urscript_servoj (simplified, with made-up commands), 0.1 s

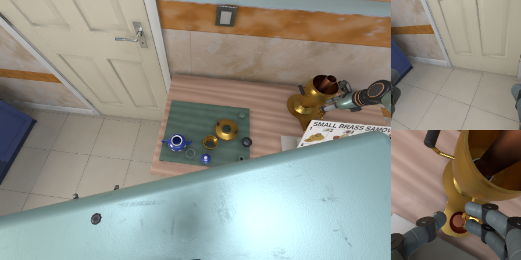R joints -25 72 70 92 -39 46, 386 -687 199, 38 -5 -92, 24 -96 15, 21, tips 0 -20 146, 12 19 147, -12 18 147. L joints -50 15 92 45 26 49, 250 372 104, 88 21 -42, 8 -95 -30, 126, tips 0 75 145, 12 -74 147, -12 -74 147. Torso joints 888. Base. Camera 109 -15 867, 40 -9 -91, -22 -98 0
right: servoj([-0.4379, 1.2590, 1.2148, 1.6025, -0.6758, 0.8006])
right: rq_move(212)
right: set_thumb([0.000, -0.020, 0.146])
right: set_index([0.012, 0.019, 0.147])
right: set_middle([-0.012, 0.018, 0.147])
left: servoj([-0.8686, 0.2586, 1.6044, 0.7795, 0.4504, 0.8544])
left: rq_move(0)
left: set_thumb([0.000, 0.075, 0.145])
left: set_index([0.012, -0.074, 0.147])
left: set_middle([-0.012, -0.074, 0.147])
set_torso([0.888])
set_base([0.000, 0.000, 0.0000])

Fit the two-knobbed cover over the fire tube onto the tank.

right: servoj([-0.4557, 1.2466, 1.3070, 1.5868, -0.6592, 0.7631])
right: rq_move(211)
right: set_middle([-0.012, 0.019, 0.147])
